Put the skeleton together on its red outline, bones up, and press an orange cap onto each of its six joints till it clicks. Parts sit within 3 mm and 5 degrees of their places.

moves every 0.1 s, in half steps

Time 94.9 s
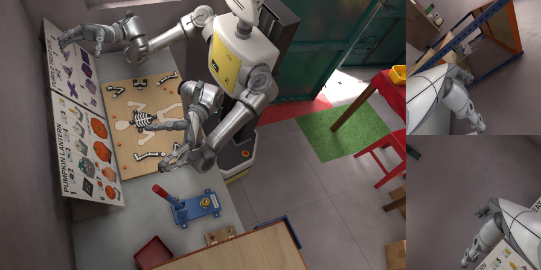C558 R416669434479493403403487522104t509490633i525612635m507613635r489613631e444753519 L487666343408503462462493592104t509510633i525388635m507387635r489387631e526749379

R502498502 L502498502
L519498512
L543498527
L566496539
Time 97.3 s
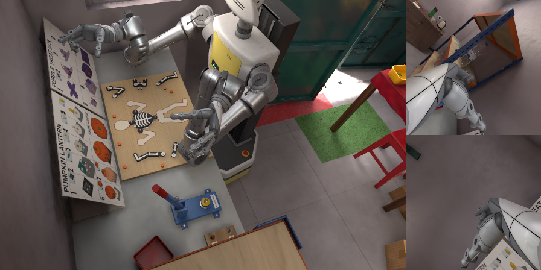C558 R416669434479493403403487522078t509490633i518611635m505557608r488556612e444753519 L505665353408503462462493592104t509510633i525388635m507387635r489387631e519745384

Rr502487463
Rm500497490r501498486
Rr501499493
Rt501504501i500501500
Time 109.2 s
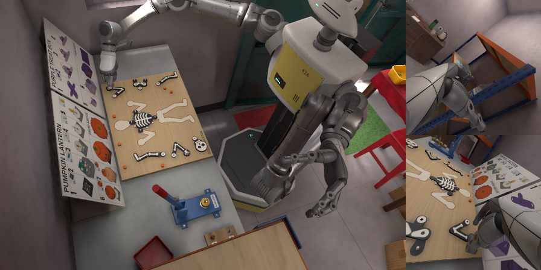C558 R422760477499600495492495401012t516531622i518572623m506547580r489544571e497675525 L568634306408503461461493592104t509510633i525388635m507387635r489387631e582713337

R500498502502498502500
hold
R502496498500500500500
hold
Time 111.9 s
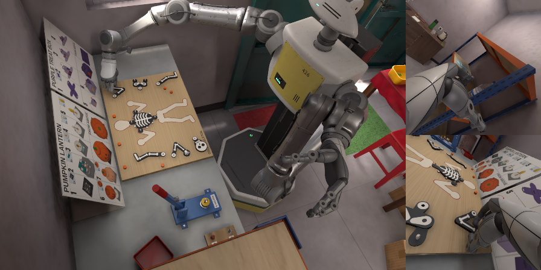C558 R421772478499600496493496400009t517533622i518569623m506547580r489544571e497689522 L568634307408503461461493592104t509510633i525388635m507387635r489387631e582713337

Rt501504500i500495500
R504500500
Rt500504500i500495500
Rt500504500i500495500
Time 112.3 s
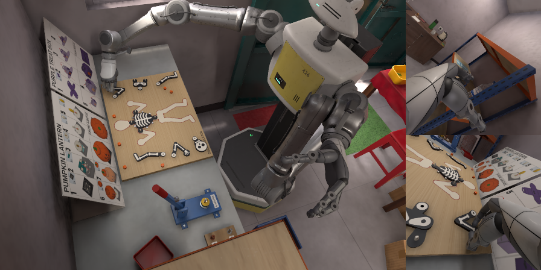C558 R421772477499600495493495400004t517536622i518567624m506546580r489544571e497689522 L568634306408503461461493592104t509510633i525388635m507387635r489387631e582713337

Rt499500500i500499499
Rt500502499i501496498m500501499r500500499
Rt500505498i501493497m500500496r500500497
Rt500506498i501492497
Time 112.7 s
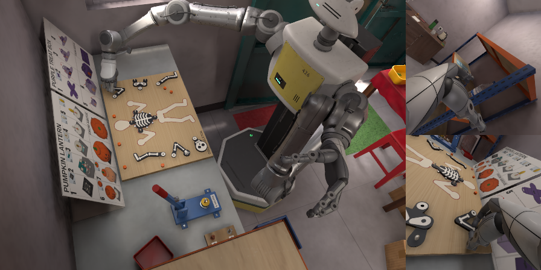C558 R420772478499600495493495400003t517537622i519566623m506547580r489544571e497689522 L568634307408503461461493592104t509510633i525388635m507387635r489387631e582713337

Rt500506498m500500497r500500497
Rt500506498m500500497r500500497
Rt500506498m500500497r500500497
Rt500506499m500500497r500500497
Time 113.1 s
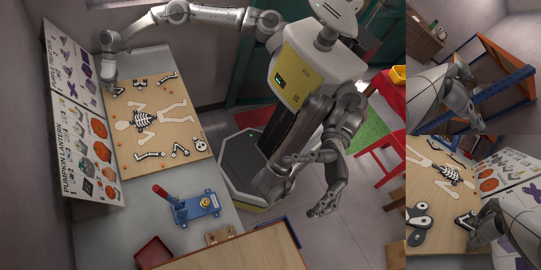C558 R420772478499600495493495400002t518538621i519565623m507547574r489544566e497689522 L568634307408503461461493592104t509510633i525388635m507387635r489387631e582713337

Rt500506499m500500497r500501497
R504498500
R504492500t500506498m500500497r500501497
R504484500
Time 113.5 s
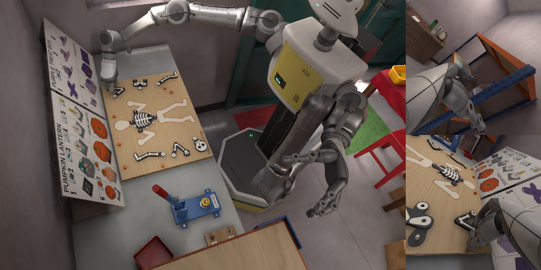C558 R420772478499600496493496400002t518538622i519565623m507547572r489545563e497689522 L568634307408503461461493592104t509510633i525388635m507387635r489387631e582713337

R504474500t500506498m500501497r500501498
R506468499
R517464490
R532460479500502500500
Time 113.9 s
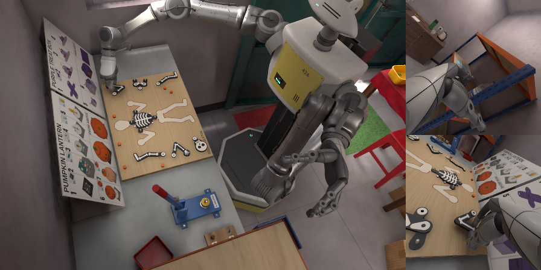C558 R421767478499600496493496400002t518538622i519565623m507548568r489546561e497683525 L568634307408503461461493592104t509510633i525388635m507387635r489387631e582713337

R559466458500504500500
R581474440500506500500
R594486431500508500500t500506498m500501499r500501499
R592498433498508500500
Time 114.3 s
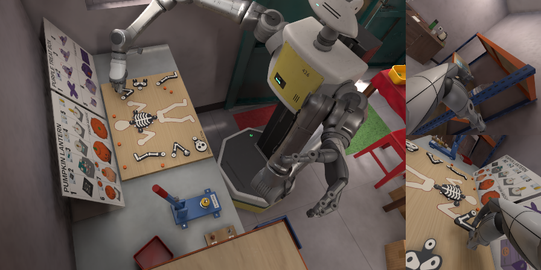C558 R436761466498600496488496401003t518538622i519565623m507548568r489546561e501669534 L568634307408503461461493592104t509510633i525388635m507387635r489387631e582713337

R574510447498506498500
R550514465498504498500
R528510479
R515506490
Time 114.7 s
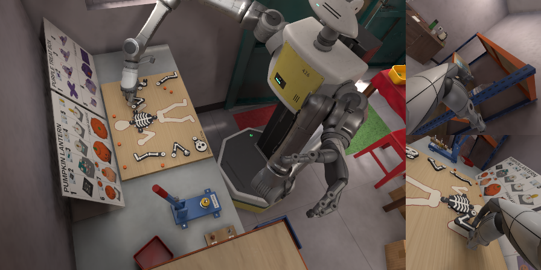C558 R448764458499600496484496401003t518538622i519565623m507549567r489547560e502667536 L568634307408503461461493592104t509510633i525388635m507387635r489387631e582713337

R508500497500500500500
hold
hold
hold
Rt500506498
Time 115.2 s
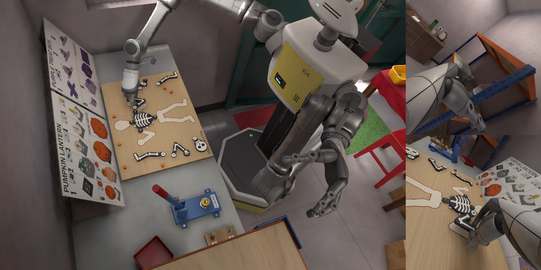C558 R448764457499600496484496401003t518538622i519565623m507549567r489547560e502668536 L568634307408503461461493592104t509510633i525388635m507387635r489387631e582713337

R502498498t500506498
Rt500506498
Rt500506498
R502498500t500506498
R502504500t500506498
R504510500t500506498
R504514498t500506498
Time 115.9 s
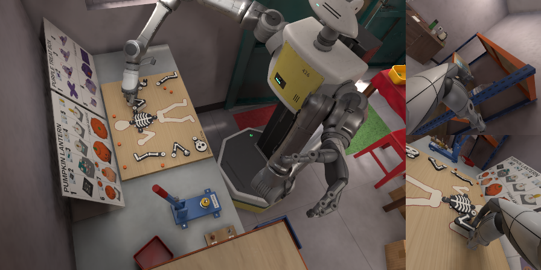C558 R448766457499600496485496401003t518538622i519565623m507549567r489547560e502669535 L568634307408503461461493592104t509510633i525388635m507387635r489387631e582713337

R502514498t500506498
R502514500t500506498
R502512500t500506498
R502512498t500506498
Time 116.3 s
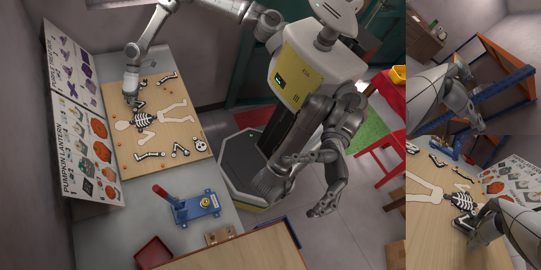C558 R448769457499600496484496401003t518538622i519565623m507549567r489547560e501671535 L568634307408503461461493592104t509510633i525388635m507387635r489387631e582713337

R502512498t500506498
R504510500t500507498i501494498
R504506500t500507497i501494498
Rt500507498i501493498
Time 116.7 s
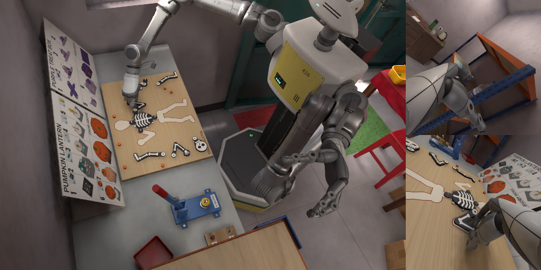C558 R448771457499600495484495401002t518538621i519565623m507549567r489547560e501673535 L568634307408503461461493592104t509510633i525388635m507387635r489387631e582713337

Rt500506498
Rt499506498
Rt499506498
Rt499506498
Rt499506499
Rt499506499
Rt499506499
Rt499506498
R504496500t499506498
R504488500t499506499
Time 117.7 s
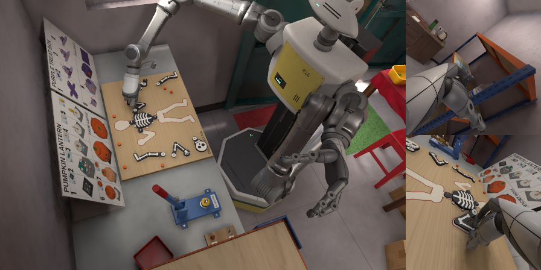C558 R448771457499600496484496401003t518538621i518565624m507549567r489547560e501673535 L568634307408503461461493592104t509510633i525388635m507387635r489387631e582713337

R504480500t499507498
R502474500t500507498
R502478500t500508497i501493497
R502486500t500508497
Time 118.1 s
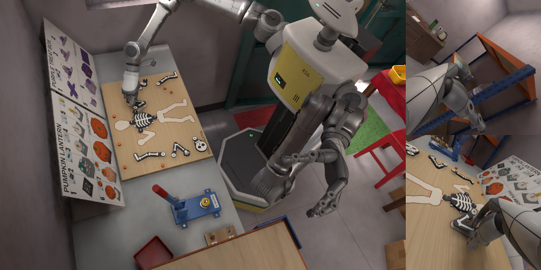C558 R448767457499600496484495401003t518538622i519564624m507549567r489547560e501670535 L568634307408503461461493592104t509510633i525388635m507387635r489387631e582713337

Rt500508497
Rt500508497
Rt500508497
R504496498t500508497
Rt500508497
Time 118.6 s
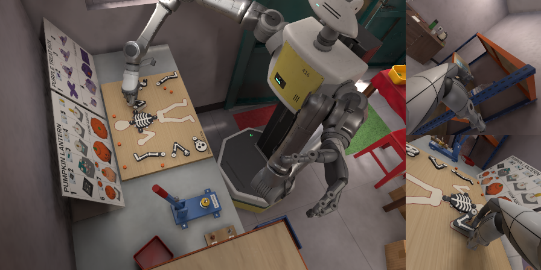C558 R448767457499600496484496401003t518538622i519564624m507549567r489547560e502669535 L568634307408503461461493592104t509510633i525388635m507387635r489387631e582713337

Rt500508497
Rt500508497
Rt500508497
R502496500502502500500t500508497
R502488496511504495500t500508497
R503478494521504492500t500508497
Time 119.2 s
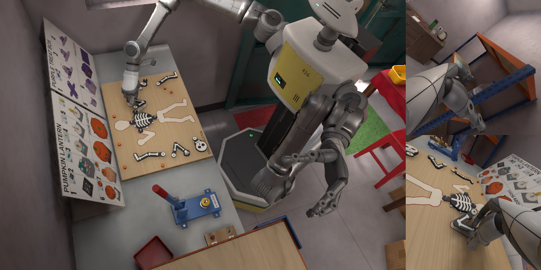C558 R448766457501600498483499401003t518538622i519564624m507549567r489547560e501667534 L568634307408503461461493592104t509510633i525388635m507387635r489387631e582713337

R501480492529506489500t500508497e481452428
R499488494534508487500t500508497e482466424
R500494496525506491500t500508497e486484442
R500496500515504496500t500508497
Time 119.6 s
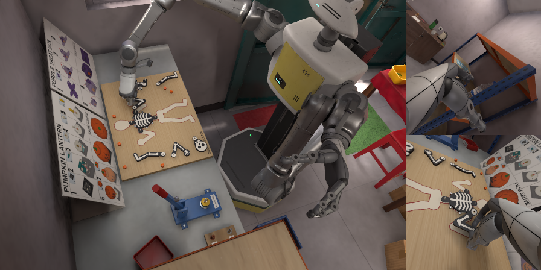C558 R448763457508598518479519404003t518538622i519564624m507549567r489547560e498659521 L568634306408503461461493592104t509510633i525388635m507387635r489387631e582713337

Rt500508497
Rt500508497
Rt500508497
Rt500508497
Rt500508497
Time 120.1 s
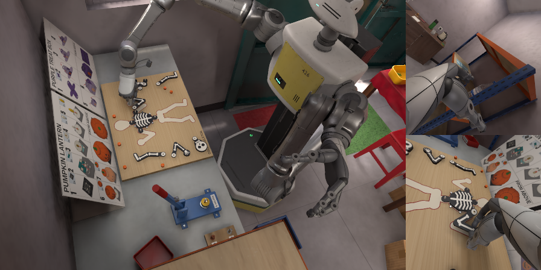C558 R448763457509597520479522405003t518538622i519564624m507549567r489547560e498659519 L568634307408503461461493592104t509510633i525388635m507387635r489387631e582713337

Rt500508497
Rt500508497
Rt500508497
Rt500508497
R502504498t500508497e496518500
R502510498500498500500t500508497e494526499
R504514500t500508497e494524497
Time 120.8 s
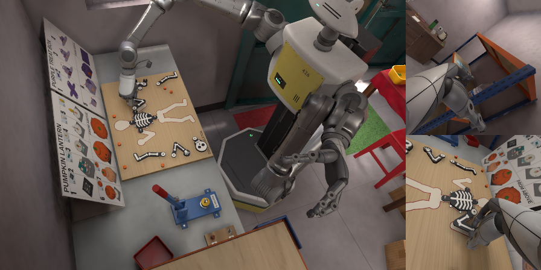C558 R448765457509597520479522405003t518538622i519564624m507549567r489547560e498661520 L568634307408503461461493592104t509510633i525388635m507387635r489387631e582713337

R504516500t500508497e494526497
R502514498t500508497e496526500
R502512500t500508497e496522498
R502510500t500508497e496520498
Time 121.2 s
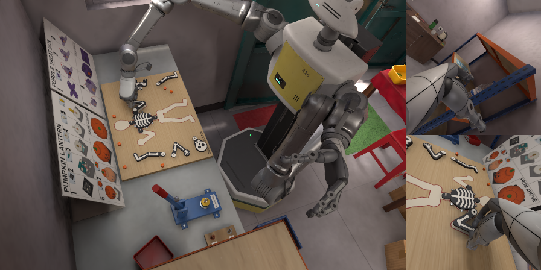C558 R448768457509597520480522405003t518538622i519564624m507549567r489547560e497665521 L568634307408503461461493592104t509510633i525388635m507387635r489387631e582713337

R504512500t500508497e496518496
R504508498t500508497e496516496
R502506500t500508497
R502502500t500508497
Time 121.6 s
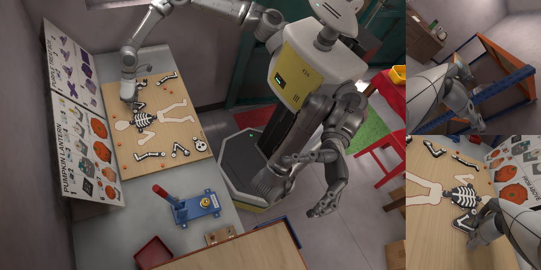C558 R448771457509597520480522405003t518538622i519564624m507549567r489547560e497667521 L568634307408503461461493592104t509510633i525388635m507387635r489387631e582713337

Rt500508497
Rt500508497
Rt500508497
Rt500508497
Rt500508497
Rt500508497
Rt500508497
Rt500506498i501495498
Rt500502499i500498499
Rt500499500i500501500
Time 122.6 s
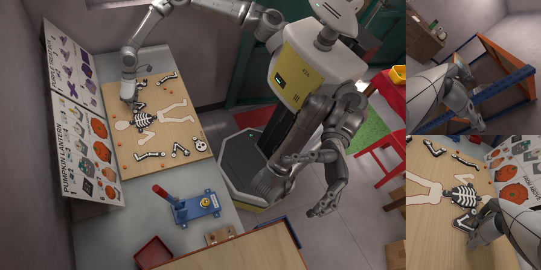C558 R448771457509597520480522405003t518538622i519564624m507549567r489547560e497667521 L568634307408503461461493592104t509510633i525388635m507387635r489387631e582713337

hold
Rt500499500i500502500
Rt500498500
Rt499496500i499503500m500499502r500499502
Rt499494500i499505500m500499506r500498505
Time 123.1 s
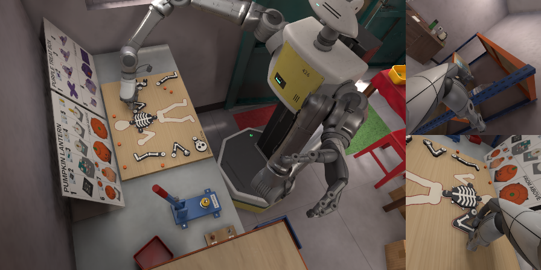C558 R448771457509597520480522405006t517535622i518567623m507549568r489547560e497667521 L568634307408503461461493592104t509510633i525388635m507387635r489387631e582713337

Rm500499506r500499506
Ri499504500m500500507r500499506
Ri500504500m500500506r500499505
Rm500500506r500498505
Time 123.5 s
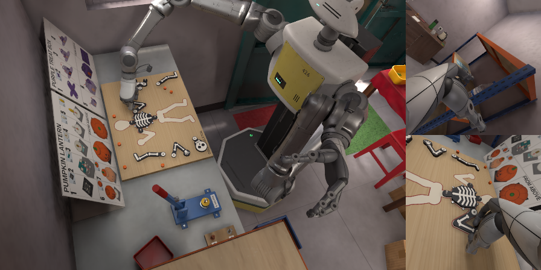C558 R448771457509597520480522405012t516531622i518571623m507547576r489545568e497667521 L568634307408503461461493592104t509510633i525388635m507387635r489387631e582713337

Ri500503501m500499504r500499503
Ri499502501m500500502
hold
R502496500
R502492500i499501501
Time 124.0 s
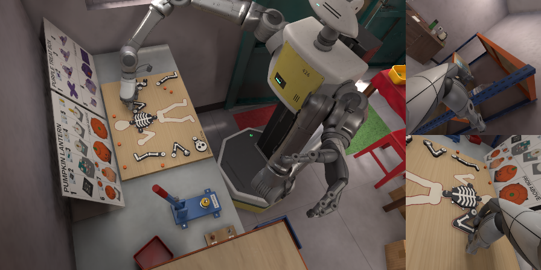C558 R448770457509597520480522405013t516530622i518573623m507547580r489544571e497667521 L568634307408503461461493592104t509510633i525388635m507387635r489387631e582713337

R502484500i500501501
R502476498i500499500
R504470502t500497501i500501500
R504468515498498500500t499495500i499503499e506496519
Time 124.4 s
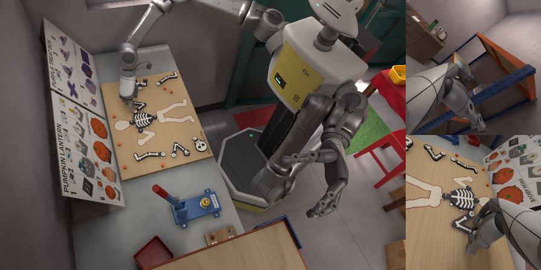C558 R448766458509598520480522404015t516529622i517573624m507547580r489544571e498664522 L568634306408503461461493592104t509510633i525388635m507387635r489387631e582713337

R503470530494498503500
R502476561485494506500i500502500
R503482587479492508500
R503494603477490508500
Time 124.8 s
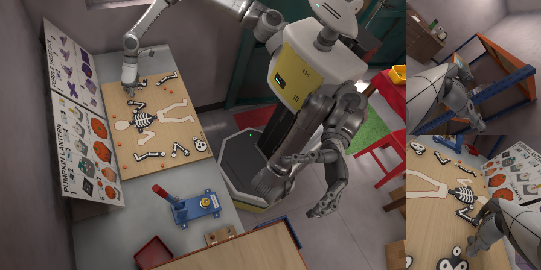C558 R448762469505599511483512402020t516525622i517576624m507547580r489544571e503665537 L568634306408503461461493592104t509510633i525388635m507387635r489387631e582713337

R504502599477490508500
R502508579481494506500
R502512553485496504500
R501510528
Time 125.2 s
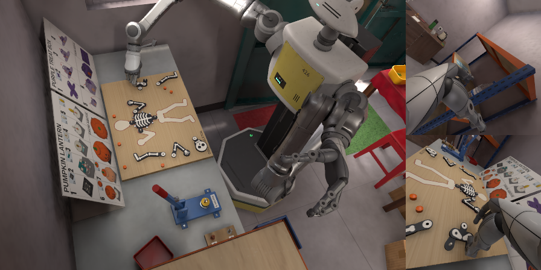C558 R448764486499600497488497401020t516525622i517576624m507547580r489544571e511671552 L568634307408503461461493592104t509510633i525388635m507387635r489387631e582713337

R503506512496498502500
R504500504
R504498502500500500500
hold
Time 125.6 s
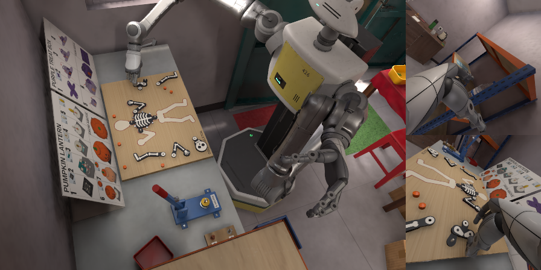C558 R448764487499600496489496401020t516525622i517576624m507547580r489544571e512672554 L568634307408503461461493592104t509510633i525388635m507387635r489387631e582713337

hold
hold
R502504500
R502512500
R502518500
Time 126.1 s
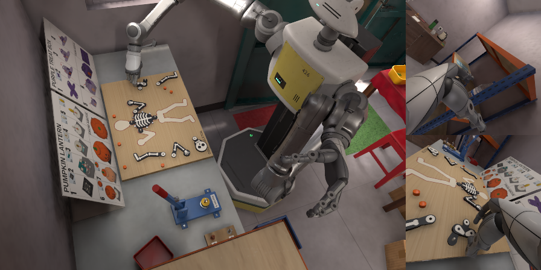C558 R448766487499600496489496401020t516525622i517576624m507547580r489544571e511673553 L568634307408503461461493592104t509510633i525388635m507387635r489387631e582713337

R502520500
R502520498
R504520498
R504516500
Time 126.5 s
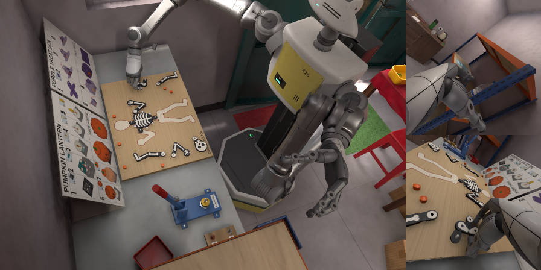C558 R448771487500600496489496401020t516525622i517576624m507547580r489544571e510676552 L568634307408503461461493592104t509510633i525388635m507387635r489387631e582713337

R502510500
hold
hold
Rt500501501i500498500
Rt500504501i500495500
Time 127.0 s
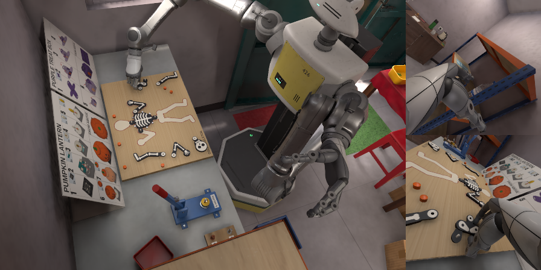C558 R448772487499600496488496401020t516525621i517576624m507547580r489544571e510677552 L568634307408503461461493592104t509510633i525388635m507387635r489387631e582713337

hold
Ri501495500
R502504498t501504501i501495500
R502504498500500500500t501504500i501495500
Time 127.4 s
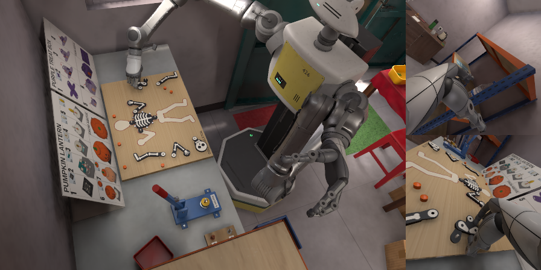C558 R448772487499600496488496401016t516527622i518571624m507547580r489544571e510677552 L568634307408503461461493592104t509510633i525388635m507387635r489387631e582713337

Rt501505500i501495500
Ri500495500
Rt500500501i500499499
Rt500503500i500497499m500500499r500500499
Rt501506499i501494498m500500496r500500497
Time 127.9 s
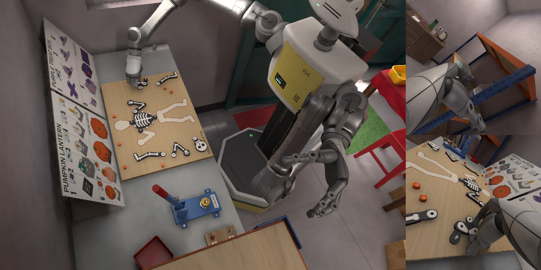C558 R448772487500600496488496401012t516529622i518568623m507547580r489544571e510677552 L568634307408503461461493592104t509510633i525388635m507387635r489387631e582713337

Rt500507499i501492497
Rt500507499i501493497m500500497r500500497
Rt500508498i501493497m500500497r500500497
Rt500508499m500500497r500500497
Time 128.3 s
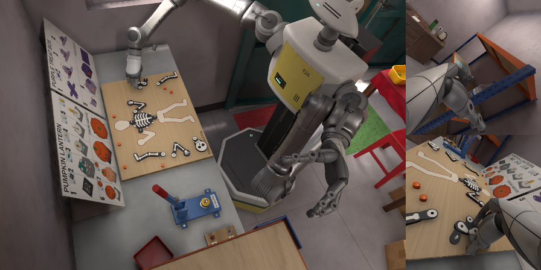C558 R448772487500600496488496401011t516530621i519567623m507547575r489544566e510677552 L568634307408503461461493592104t509510633i525388635m507387635r489387631e582713337

Rt500508499m500500497r500500497
Rt500507499m500500497r500501497
R504502498
R504496498t500506499i501494498m500500497r500501497
